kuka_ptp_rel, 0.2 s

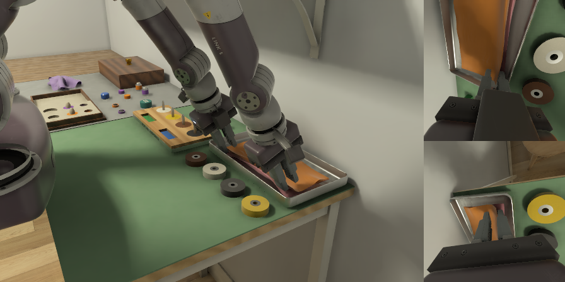R joints 6 29 35 89 45 4 -140, 545 -232 33, 42 0 -91, -91 1 -42, 17. L joints -29 37 32 76 -41 18 -23, 539 -25 26, 41 0 -91, -91 0 -41, 17. Torso joints 638. Base. Camera 116 -667 398, 46 78 -43, 86 -51 -1

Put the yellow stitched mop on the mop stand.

R: PTP_REL {A1 0.18, A2 -2.33, A3 -2.16, A4 4.26, A5 -1.20, A6 0.21, A7 1.05}
L: PTP_REL {A1 -0.68, A2 -3.56, A3 -0.39, A4 3.08, A5 1.26, A6 0.90, A7 -0.75}
